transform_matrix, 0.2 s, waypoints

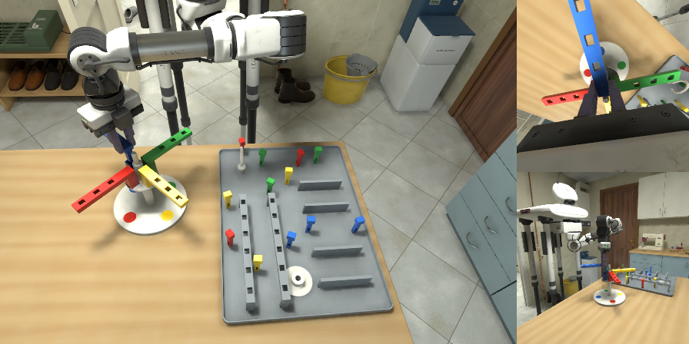R 622 -179 213, 0 0 -100, -70 72 0, 21. Base. Camera 1158 36 761, -62 11 -78, 10 99 5
matrix: -0.715 -0.699 0.002 0.622 -0.699 0.715 0.002 -0.179 -0.003 0.000 -1.000 0.213; gripper: 0.021
base: 0.000 0.000 0.000

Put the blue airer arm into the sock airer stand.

matrix: -0.715 -0.699 0.002 0.622 -0.699 0.715 0.001 -0.179 -0.002 -0.001 -1.000 0.200; gripper: 0.000
